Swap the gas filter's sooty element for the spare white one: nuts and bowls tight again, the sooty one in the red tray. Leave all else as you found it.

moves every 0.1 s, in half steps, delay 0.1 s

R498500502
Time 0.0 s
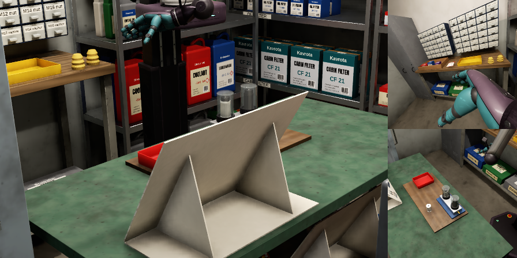C520 R444584718432554450433482572096t515488623i521606624m504606625r487607622l472604602e489481754

B502496500
B507486500
B513473500
R495502495 B519461500
B524453501
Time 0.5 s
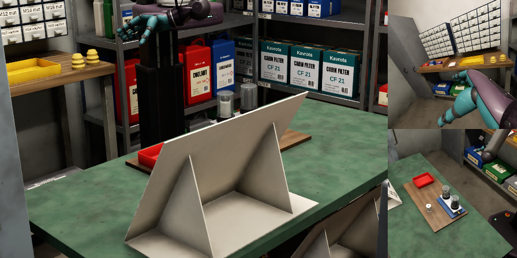C520 R439584711432554450433482572096t515488623i521606624m504606625r487607622l472604602e486481748

B526448501
B526448500
B524452500
B520460500
B514471500
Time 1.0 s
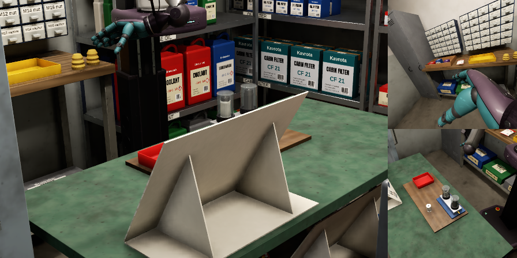C520 R423584684432555450433482572096t515488623i521606624m504606625r487607622l472604602e471481722

B508484500
hold
hold
hold
hold
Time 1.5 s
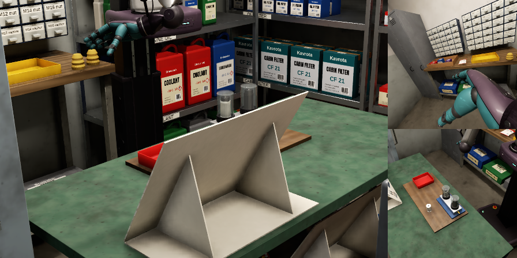C520 R421584680432554450433482572096t515488623i521606624m504606625r487607622l472604602e466481715

hold
hold
hold
hold
R500502502
R498508502e500510500
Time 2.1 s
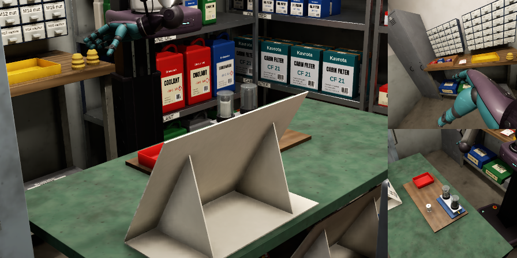C520 R420584679432554450433482572096t515488623i521606624m504606625r487607622l472604602e466481714

R498518502e500520500
R498530502e500532502
R500542502e500544500
R500556502e501556496
R500566502e504564490
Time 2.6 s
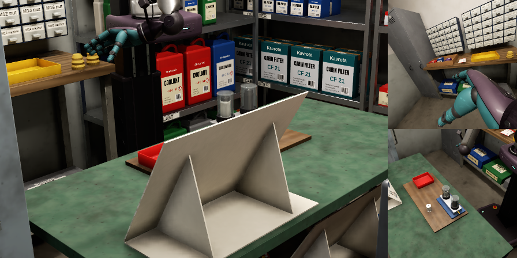C520 R420590679432554450433482572096t515488623i521606624m504606625r487607622l472604602e466486714

R498564502e503562492
R498558502e501558496
R498554502e500554500
R500554502e500554500
R500554502e500556498
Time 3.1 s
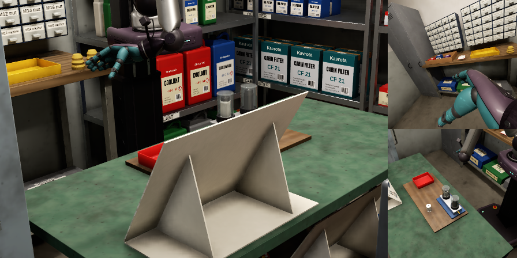C520 R420603679432554450433482572096t515488623i521606624m504606625r487607622l472604602e466498713

R500552502e500554500
R500550502e500552502
R498552502e500554502
R498554502e500556500
R498556502e500556498
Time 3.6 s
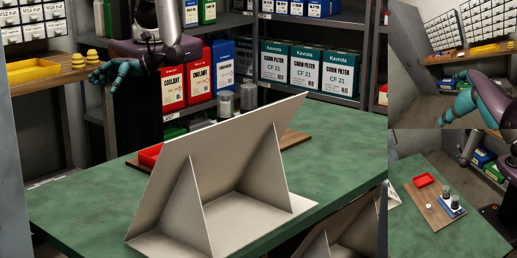C520 R420614679432554450433482572096t515488623i521606624m504606625r487607622l472604602e466510713

R500552502e500554500
R500550502e500552502
R500552502e500554500
R500552502e500552500
R498552502e500552500
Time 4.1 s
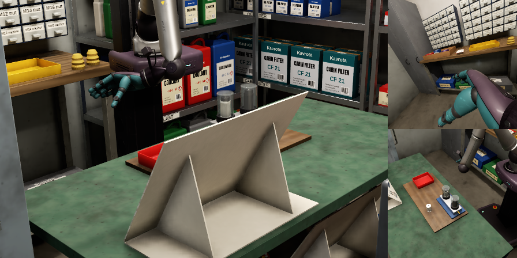C520 R420625679432554450433482572096t515488623i521606624m504606625r487607622l472604602e466521713

R498550502e500552500
R498550502e500552500
R500548502e500550502
R500542502e497546506
R500532502e496536510
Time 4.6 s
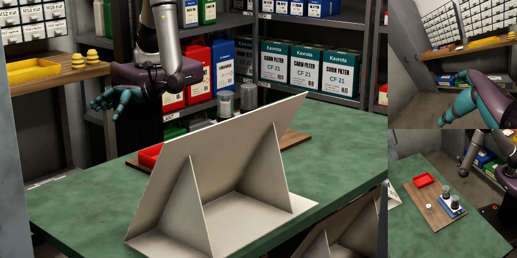C520 R420635679432554450433482572096t515488623i521606624m504606625r487607622l472604602e466532713

R498520502e497524508
hold
hold
hold
R500500500
hold
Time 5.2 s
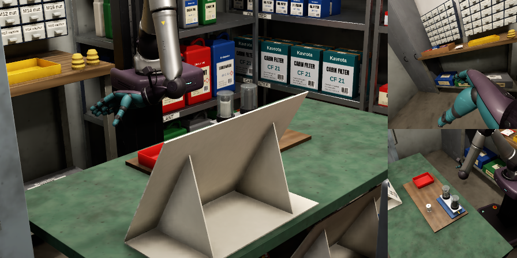C520 R420639679432554450433482572096t515488623i521606624m504606625r487607622l472604602e466536714

Ri501500500r500487501l500497502
R500500502i502500500m501500500r500460494l502476507
Ri502500500m502500500r502439468l506444494
Rm502500500r503449451l507439465
Rr502476453l504462454
Rr501496474l501491465
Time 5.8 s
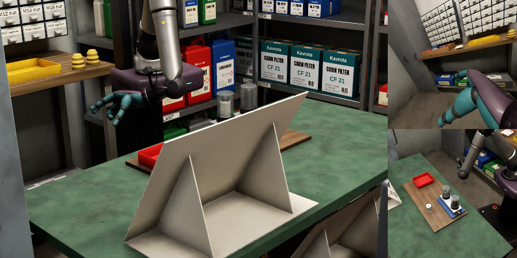C520 R420639679432554450433482572096t515488623i523605624m506606625r489544592l477548596e466536714

Rl500500488
Rt500502501i501497501m500498500l501501495
R512490500491512484500t500512501i500487501m500488500
R532474502476530463500t500511501i500487501
R555458499460552440500t500506500i500495500m500490500
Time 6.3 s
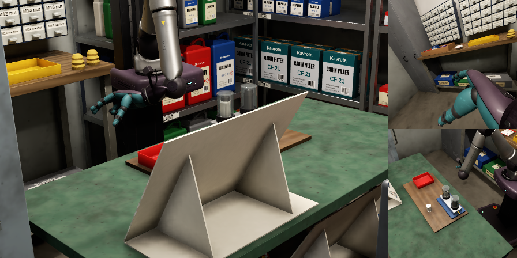C520 R421639679433555451433483573095t515492624i524601626m506603625r490540566l479539561e465536715

R569446500451568422500t500504500i500498500
R580440498448582416500t500508501i500497500m500497500r500500499l500500499
R584436496448590414500t500502500i500500499m500499500r500500499
R586436495452596414500i501500500r500499500
R586436495456602417500i500501500r500500501
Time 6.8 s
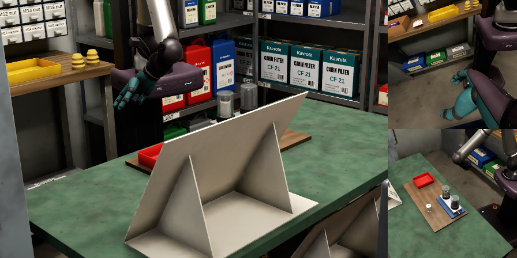C520 R435629680443572460480535592073t515504625i523591625m506592625r490540566l479539559e455522734

R586436495461606422500t500499500
R586436495464612425500
R586438495470616430500
R584442494475620435500
R586448497478622439500
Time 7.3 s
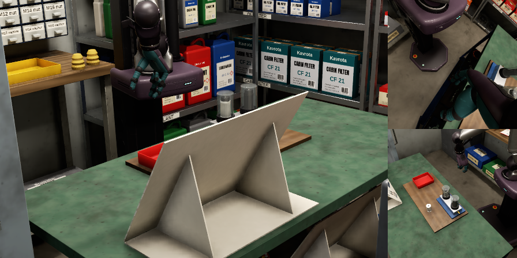C520 R454617679462589473566546559076t515501624i523592625m506592625r490540566l479539559e450516750

R588452497481626444500
R590458497484628451500
R589464499490630454500
R583472500492620462500
R571478500495604469500
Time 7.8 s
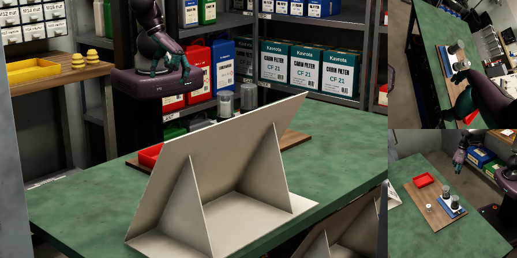C520 R473608679480597487595516475076t515501624i523592625m506592625r490540566l479539559e452514767

R563484501496590477500
R557488500497580481500
R553492499498572486500
R549494500498566487500
R545494500498562489500
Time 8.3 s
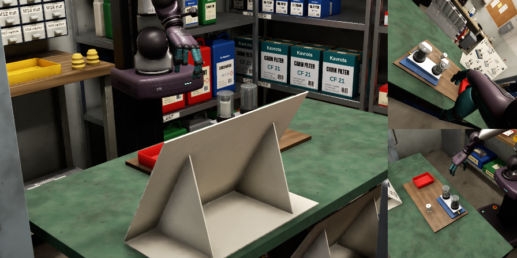C520 R487605679490599495561502421076t515501624i523592625m506592625r490540566l479539559e453514778

R545496500498560489500
R545496500500560490500
R545498500499560492500
R543498497499560492500
R543500497499560494500
